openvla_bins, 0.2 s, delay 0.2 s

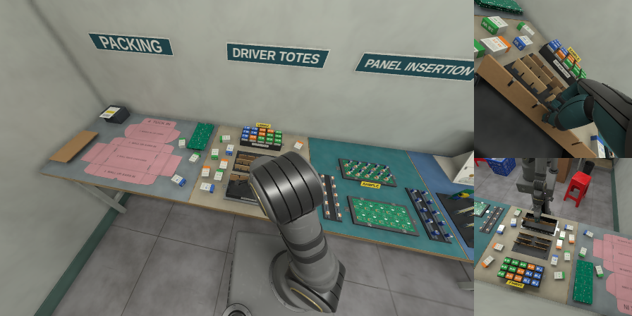R 85 98 773, 0 58 82, 20 -80 56, 0, tips 13 35 104, 18 44 106, 5 45 106. Base. Camera 753, 0 -62 -78

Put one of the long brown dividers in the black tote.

128 128 128 128 128 128 0 128 128 128 128 128 128 128 128 128 128 128 128
